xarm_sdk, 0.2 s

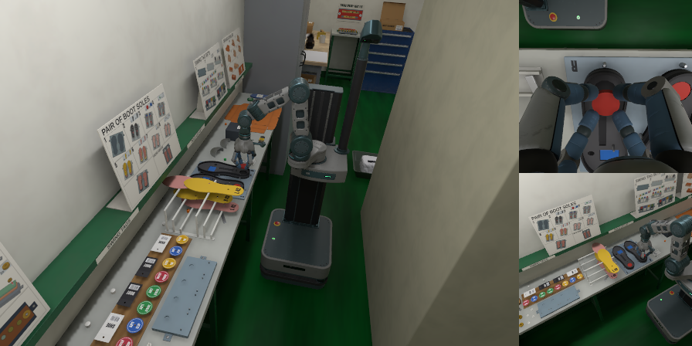R 246 -351 928, 0 0 -100, 71 -70 0, 34, tips 0 -26 157, 27 0 157, 0 27 157, -26 0 157. Base. Camera 1645 -35 1855, -82 -13 -56, -20 98 5
arm.set_servo_cartesian([245.7, -351.1, 928.0, -179.9, 0.1, 45.5])
arm.set_gripper_position(179)
arm.move_thumb(0.0, -26.1, 156.6)
arm.move_index(26.7, 0.0, 156.6)
arm.move_middle(0.0, 26.6, 156.8)
arm.move_ring(-26.1, 0.0, 156.7)
base.move(0.0, 0.0, 0.0)

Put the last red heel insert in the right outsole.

arm.set_servo_cartesian([245.4, -351.4, 925.5, -180.0, 0.1, 45.6])
arm.set_gripper_position(100)
arm.move_thumb(0.0, -24.4, 156.0)
arm.move_index(22.2, 0.0, 154.7)
arm.move_middle(0.0, 21.4, 154.6)
arm.move_ring(-21.6, 0.0, 154.6)
base.move(-0.1, 0.0, 0.0)
